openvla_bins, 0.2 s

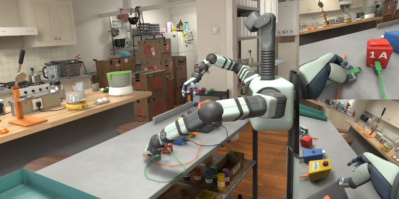R 241 -25 1761, 3 99 -17, -99 6 15, 29, tips 12 11 104, 13 68 106, 5 37 62, -9 34 56. L 39 277 1422, 43 62 66, 81 7 -59, 4, tips 13 -28 104, 14 -52 105, 6 -37 54, -8 -34 49. Base. Camera 573, -7 -98 -20

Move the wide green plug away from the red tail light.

128 128 128 128 128 128 92 128 128 128 128 128 128 128 128 128 128 128 128 124 121 125 127 123 127 0 128 128 128 128 128 128 128 127 127 128 127 128 128 128 128
